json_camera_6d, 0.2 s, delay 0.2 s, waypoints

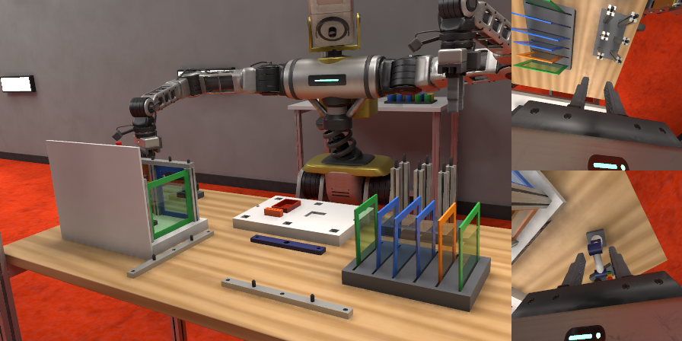R -330 10 1620, 7 97 25, -49 -18 85, 44. L 427 -138 1106, 7 97 24, 56 -24 79, 29. Base. Camera 477, -7 -97 -24
{"right": {"position": [-0.330, 0.010, 1.620], "rotation": [-0.867, 0.182, -0.464, -0.494, -0.179, 0.851], "gripper": 0.044}, "left": {"position": [0.427, -0.138, 1.106], "rotation": [-0.822, -0.081, 0.563, 0.565, -0.236, 0.791], "gripper": 0.029}, "base": [0.000, 0.000, 0.000]}

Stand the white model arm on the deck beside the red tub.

{"right": {"position": [-0.329, 0.035, 1.627], "rotation": [-0.887, 0.172, -0.430, -0.457, -0.185, 0.870], "gripper": 0.044}, "left": {"position": [0.427, -0.138, 1.106], "rotation": [-0.822, -0.076, 0.564, 0.565, -0.234, 0.792], "gripper": 0.029}, "base": [-0.001, 0.000, 0.000]}
